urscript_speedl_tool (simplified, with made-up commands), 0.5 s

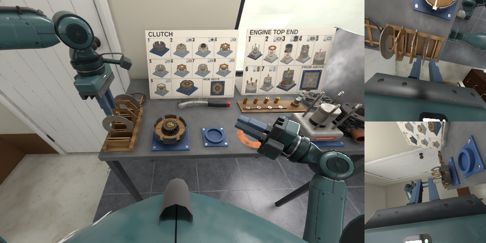R 171 297 285, -79 -1 62, -1 100 0, 16. L -225 287 338, 0 100 -1, 2 -1 -100, 20. Base. Camera 433, 0 72 70, 100 0 0

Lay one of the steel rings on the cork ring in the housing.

right: speedl(in_tool([0.000, 0.000, 0.000, 0.00, 0.00, 0.00]), a=5)
right: rq_move(219)
left: speedl(in_tool([0.002, -0.002, 0.059, 0.00, 0.00, 0.00]), a=5)
left: rq_move(208)
set_base([0.000, 0.000, 0.000])
